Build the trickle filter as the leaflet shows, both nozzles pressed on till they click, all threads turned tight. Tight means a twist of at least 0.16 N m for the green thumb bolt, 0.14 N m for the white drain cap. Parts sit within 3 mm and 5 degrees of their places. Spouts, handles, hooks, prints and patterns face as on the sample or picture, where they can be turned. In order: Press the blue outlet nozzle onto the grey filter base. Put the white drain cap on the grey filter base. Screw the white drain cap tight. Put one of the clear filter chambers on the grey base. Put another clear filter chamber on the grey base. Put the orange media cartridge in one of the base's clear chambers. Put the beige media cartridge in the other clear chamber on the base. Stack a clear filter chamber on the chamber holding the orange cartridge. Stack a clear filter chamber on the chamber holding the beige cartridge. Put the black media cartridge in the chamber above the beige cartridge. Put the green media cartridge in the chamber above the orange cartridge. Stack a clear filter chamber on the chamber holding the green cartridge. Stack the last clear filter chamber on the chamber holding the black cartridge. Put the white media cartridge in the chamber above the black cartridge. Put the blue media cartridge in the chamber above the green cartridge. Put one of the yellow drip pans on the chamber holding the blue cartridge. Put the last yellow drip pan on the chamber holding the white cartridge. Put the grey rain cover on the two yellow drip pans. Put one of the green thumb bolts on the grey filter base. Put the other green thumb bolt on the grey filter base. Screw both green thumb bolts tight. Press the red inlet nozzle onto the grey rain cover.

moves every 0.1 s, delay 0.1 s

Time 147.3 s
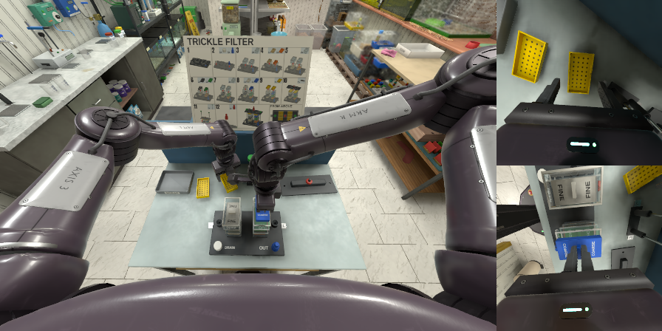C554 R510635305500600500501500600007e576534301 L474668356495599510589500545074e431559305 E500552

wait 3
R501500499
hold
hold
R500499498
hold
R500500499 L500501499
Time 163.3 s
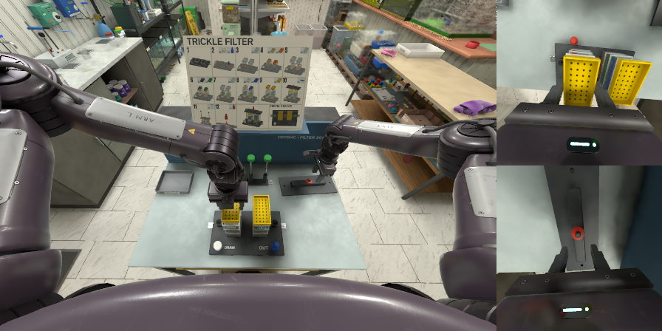C554 R577666355500600500494500600044e597556294 L484637305499600500600501500057e418536300 E500552

hold
L498499499
hold
L498500499
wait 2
R499508498500499500500 L499503498500501499500
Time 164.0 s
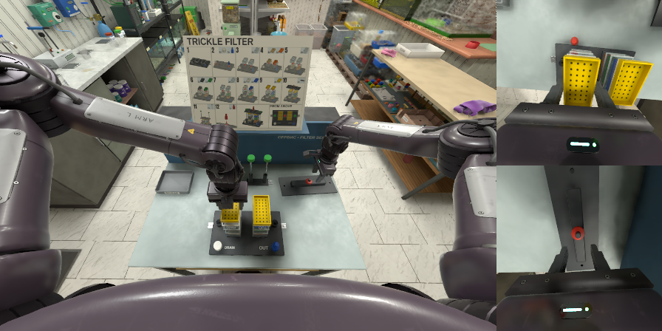C554 R577666355500600500494500600044e597556294 L484637305499600500600501500057e418536300 E500552

R499517498 L499507497499501499500
R498521499 L499509497
R498521500e491521503 L499509498
R499520499 L499507499
R500517498 L499506499
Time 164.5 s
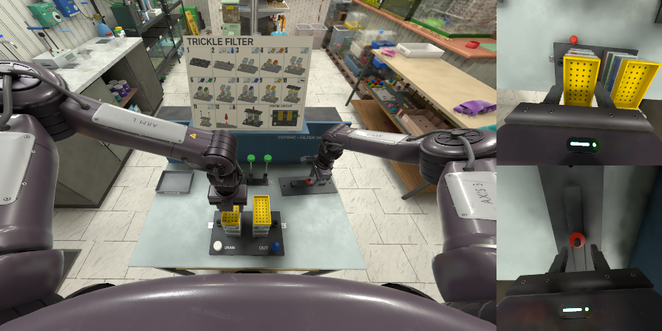C554 R577677355500600500493500600044e594564295 L484642304500600499600500499057e418539300 E500552

R499512498
R499508498
hold
hold
hold
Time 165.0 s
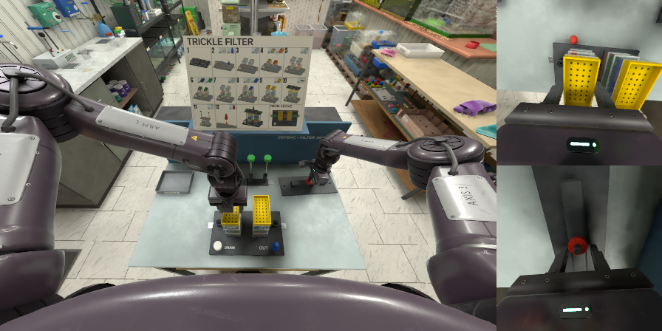C554 R577681355500600500493500600044e592567296 L484643304500600499600500499057e418539301 E500552

R500499498500500500460 L499500499500500500513
R500499498500500500460
R499499499500500500460
hold
R499499498500500500460
hold
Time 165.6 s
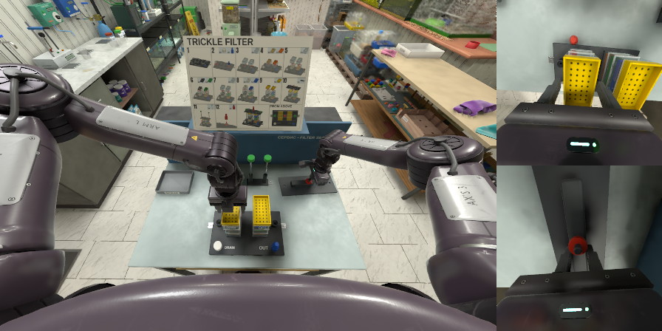C554 R577681355500600500493500600028e592567296 L484643305500600499600500499070e418540301 E500552

hold
hold
L500494498
L499484499
L499481500501495499478
L499485501502489499500
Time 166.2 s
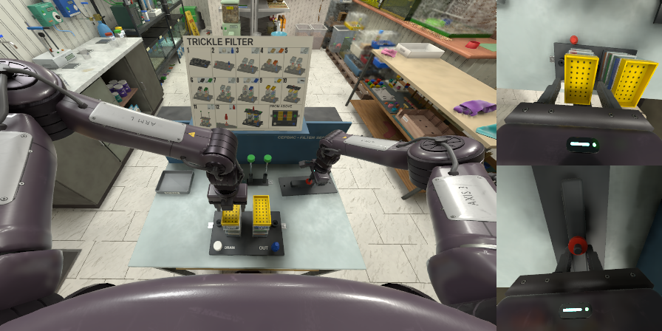C554 R577681355500600500493500600027e592567296 L484638305501600499600499502070e417537300 E500552

L499489503502484500500
L499492505502482500500e499497499
L500493507502482499500e498496498
L500494510502482498500
L499494511502482498500
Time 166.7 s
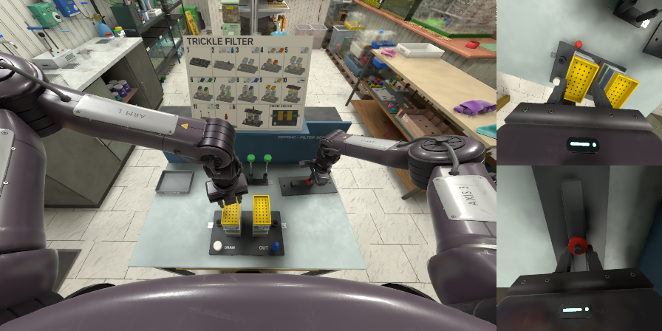C554 R577681355500600500493500600027e592567296 L484633309502600503594497534048e415535298 E500552

L498495511502482499500
L499495511502482499500
L500495511502482498500
L499494511503482498500
L499494510503482498500
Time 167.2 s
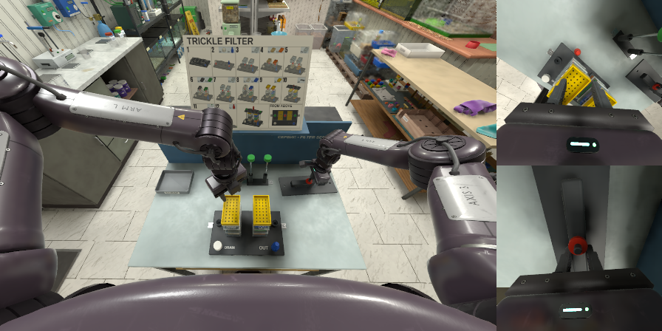C554 R577681355500600500493500600027e592567296 L484630315503600508576493564048e413536298 E500552

L499495510502482498500
L499495511502482497500
L499495511502482497500
L499495511502482497500e500499500
L499495511501483497500e501493499
